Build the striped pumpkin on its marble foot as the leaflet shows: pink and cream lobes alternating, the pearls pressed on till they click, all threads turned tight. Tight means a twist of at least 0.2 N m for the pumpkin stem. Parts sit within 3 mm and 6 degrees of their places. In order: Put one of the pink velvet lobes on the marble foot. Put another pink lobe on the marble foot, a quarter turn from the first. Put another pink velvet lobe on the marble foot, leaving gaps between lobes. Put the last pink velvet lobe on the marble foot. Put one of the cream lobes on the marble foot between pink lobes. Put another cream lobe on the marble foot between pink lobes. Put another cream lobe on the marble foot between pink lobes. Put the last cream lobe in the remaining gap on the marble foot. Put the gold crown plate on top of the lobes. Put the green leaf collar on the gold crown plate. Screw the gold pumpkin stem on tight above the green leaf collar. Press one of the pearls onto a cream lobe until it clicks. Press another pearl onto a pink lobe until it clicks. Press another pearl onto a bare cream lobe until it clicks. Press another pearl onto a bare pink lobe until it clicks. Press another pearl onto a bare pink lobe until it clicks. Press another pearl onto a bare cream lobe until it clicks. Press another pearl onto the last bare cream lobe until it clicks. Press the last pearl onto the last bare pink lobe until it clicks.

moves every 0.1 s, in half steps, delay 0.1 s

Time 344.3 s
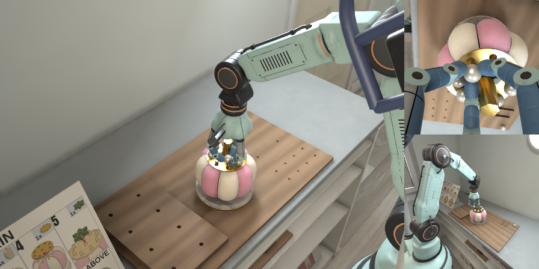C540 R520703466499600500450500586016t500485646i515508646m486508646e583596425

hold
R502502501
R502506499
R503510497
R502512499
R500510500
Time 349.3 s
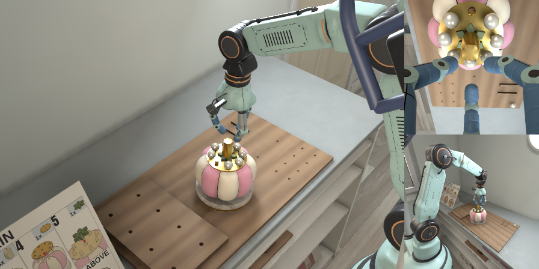C540 R523693483500600500466500594036t500473647i522513646m478513647e583597429

R525554617502496501500
R523556617502496501500
R521556616502496501500
R523554617502494501500
R523554617
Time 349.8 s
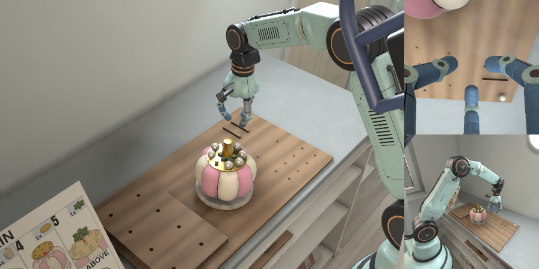C540 R529708514500600499462501593037t500473647i523513646m477513646e575610450

R523554617504496499500
R521554614504496499500
R522554612502496501500
R519554607502496501500
R515548594
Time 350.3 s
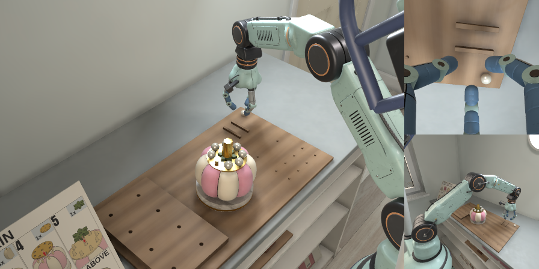C540 R535722545501600499458501591037t500473647i523513646m477513646e573633472

R510540574502498501500
R505536547
R499532525
R497518510
hold
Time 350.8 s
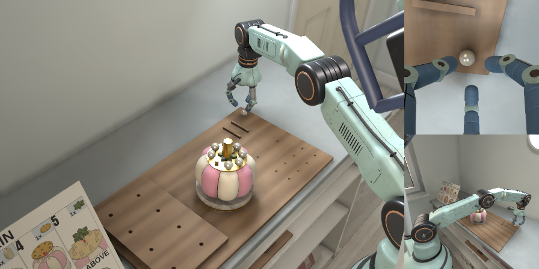C540 R537732562501600499457501590037t500473647i523513646m477513646e573657484

hold
hold
R501504490
R504504480
R502502484
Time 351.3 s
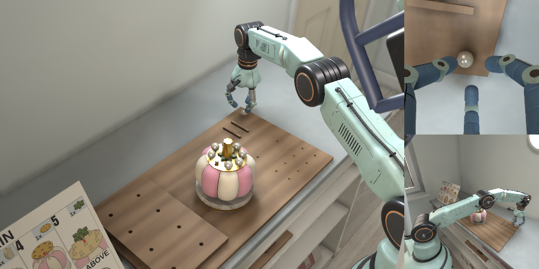C540 R537734562501600500457500590037t500473647i523513646m477513646e573656484

hold
hold
hold
R500508500t500505500i496498500m504498500
R500516500
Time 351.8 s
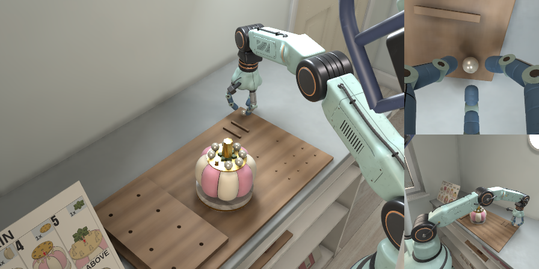C540 R538734560500600500457500590037t500473647i523513646m477513646e573652483

R500522500t500505500m504498500
R500522500t500505500i496498500m504498500
R500514500t500505500i496498500m504498500
R500506500t500505500i496498500m504498500
Rt500505500i496498500m504497500
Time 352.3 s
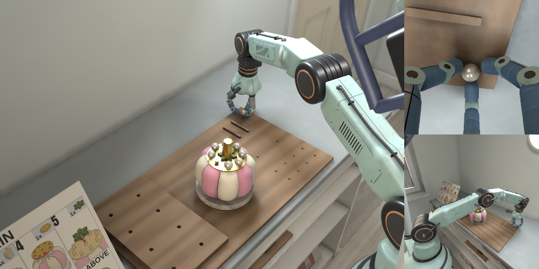C540 R538739560500600500457500590024t500481647i518510646m482511647e573654483

Rt500505500i496498500m504497500
Rt500501500i496498500m502499500
Rt500503498i497498498m503498498
R500498500t500506497i493496496m507496496
R500494500t500508496i491495495m510494495
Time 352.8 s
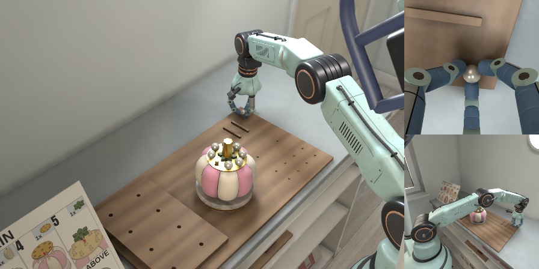C540 R538739560500600500457500590018t500484647i514509647m484509647e573654483

R500478500t500506497i493496496m508495496
R500462500i494496497
R501442498
R500428494500498500500m508495496
R492416471500494500500
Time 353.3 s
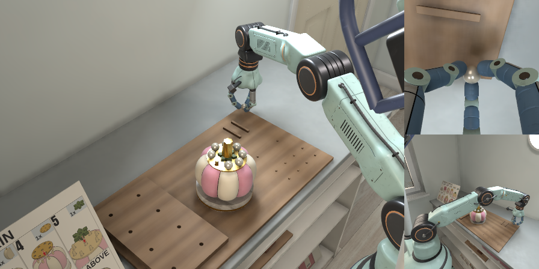C540 R538731559500600500457500590016t500485646i514508646m485509646e574651482

R484414441500492500500i493496497m509495496
R477426414500492500500t500507497i492496496m509495495
R473442399498490499500t500508497i491495496m510494495
R469454389498488499500t500508496i490495495m511494494
R468458387498488499500
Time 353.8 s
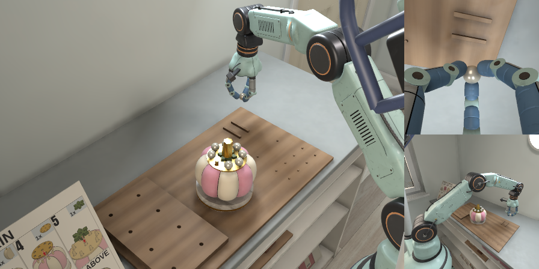C540 R533711542500600501451499587016t500485646i514508646m485509646e574627468

R468460387498488499500
R468460387498486499500m511493494
R468460387498486499500
R469460385498488499500
R466460386498488499500
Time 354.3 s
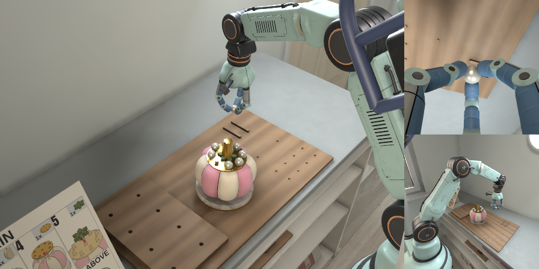C540 R525699512500600501440499580016t500485646i514508646m485509646e575608446

R467460389498488499500
R467462389498488499500
R468468387498488499500
R470490394498490499500
R473518411498494499500
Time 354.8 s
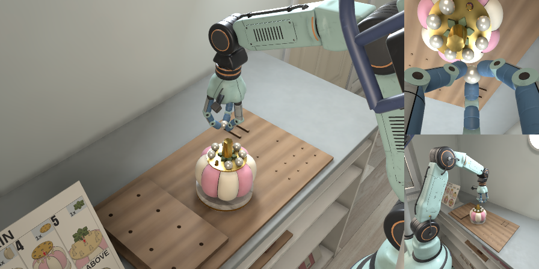C540 R516689480500600501432499573016t500485646i514508646m485509646e581598429

R482546447498496499500
R493562481
R498556499
R499538502
R500520500
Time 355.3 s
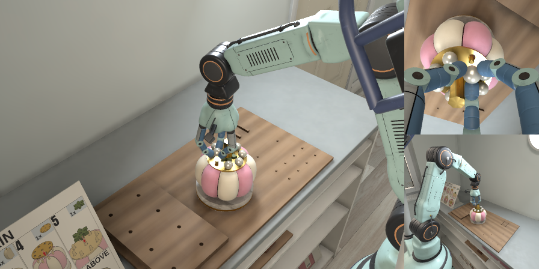C540 R513700468501600501429500570016t500485646i514508646m485509646e578598427

hold
hold
hold
R501500498
R501504496
R501506496
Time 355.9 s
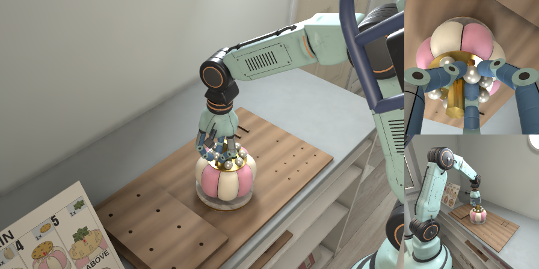C540 R513703468500600500429500570016t500485646i514508646m485509646e577598427

R501510498
R500510500
R502512501
R502510501
hold
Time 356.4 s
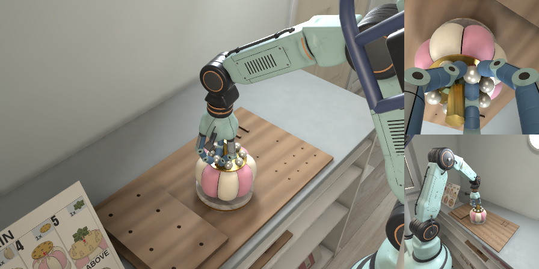C540 R513705468500600501429500570016t500486646i514508646m485509646e577599428

hold
hold
Rt500504499i495497498m505496498
R500498500t500499500i499500500m501500500
R500496500t500498500i502501500m498501500
R500494500500496500500t500496500i504502500m497502500
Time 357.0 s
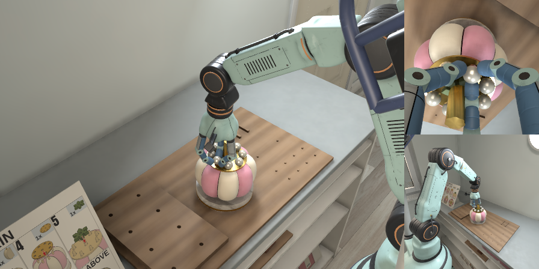C540 R513706468500600500429500570017t500485646i514508646m485509647e577599428

R499492502500486500500m497502499
R498488501500476500500t500497500
R497486503498464501500t500497500i502501500
R499488504498456501500m499500500
R499494502500470500500
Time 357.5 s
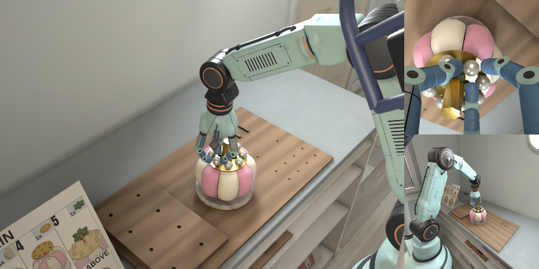C540 R512703468500600500418500557026t500480646i518510646m481511646e577599428

Rt500499500
R500500500500498500500
hold
hold
Rt500505500i495497500m504498500
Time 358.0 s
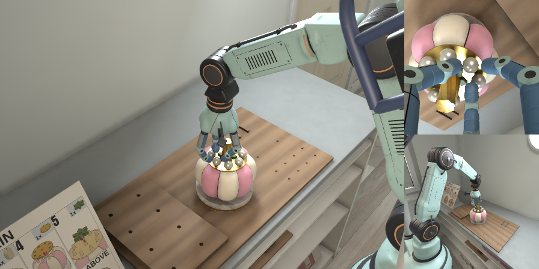C540 R512702468500600500411500545027t500478646i519511646m481511646e578598428

R500502500t500511500i491495500m509495500
R500504500t500506500i495497500m505497500
R500506500t500506497i491495496m508495496
R500506500t500503500i497498500m503498500
R500508500t500506498i492496496m507496497
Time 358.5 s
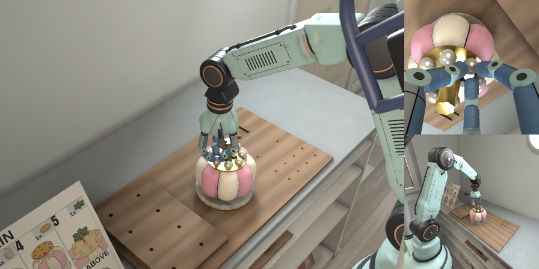C540 R512703468500600500411500545009t500487645i510506645m489506645e577599428

R500510500t500513494i485491490m515491491
R500512500t500517490i479488484m520488485
R502514501t500510495i487493492m513493492
R500518500t500505498i492496496m508496496
R500522500t500502499i497498498m503499498
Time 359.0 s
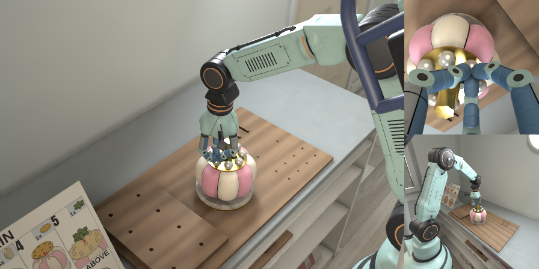C540 R513704468500600500411500545004t500490645i508504645m491505645e577599428

R500500500
hold
Rm503498499
hold
hold
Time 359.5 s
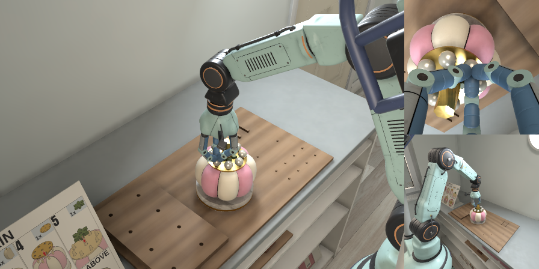C540 R513704468500600500411500545002t500491644i508504644m492505644e577599428

hold
R500486500t500501500m501499500
R501466498t500493501i505503501m494503501
R503444497t500480503i518510503m483510503
R509428496t500475502i524514503m476514503
R530418490t500478501i521512502
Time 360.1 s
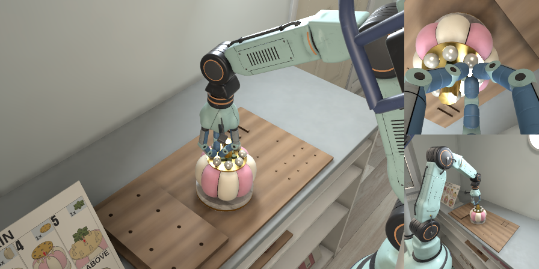C540 R513697468500600500411500545013t500484646i512506645m487507645e580597426

R553416482m488507500
R574428473
R584444470501500498500
R581456473
R569464476
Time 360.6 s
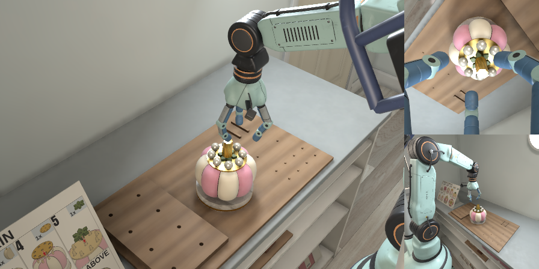C540 R528677463500600500411499545059t500462647i532518647m468518646e597590415

R553472482
R537480486
R521490493
R506496500500500500500
R500500500
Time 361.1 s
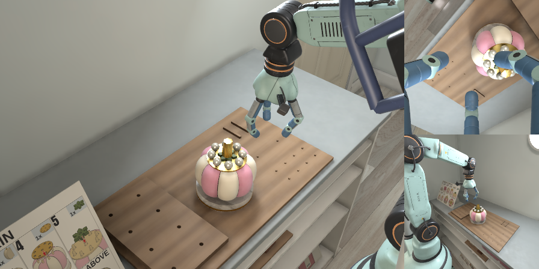C540 R541670458500600500411500545059t500462647i533518647m468519646e608588407

hold
hold
hold
hold
hold
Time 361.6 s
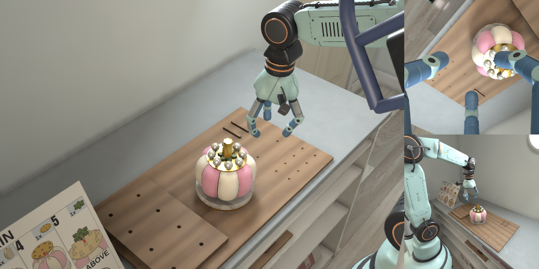C540 R541670458500600500411500545059t500462647i533518647m468519646e609588406

hold
hold
hold
hold
hold
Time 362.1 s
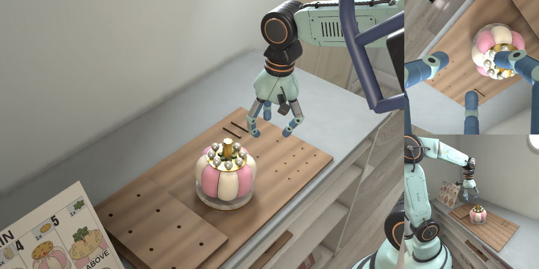C540 R541670458500600500411500545059t500462647i533518647m468519646e608588406

done
